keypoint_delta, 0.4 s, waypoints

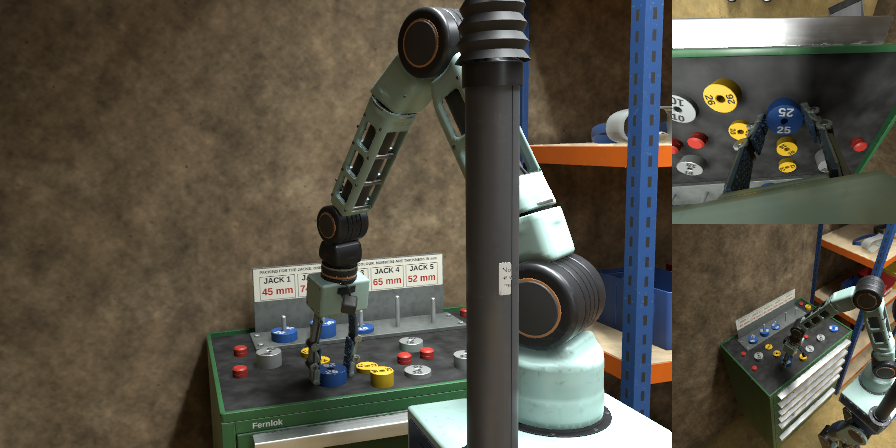R -21 413 1104, -10 98 18, -88 0 -47, 57. Base. Camera 440, 0 13 99, 100 3 0

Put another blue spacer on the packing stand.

R503490505490500495509500506 B500500500
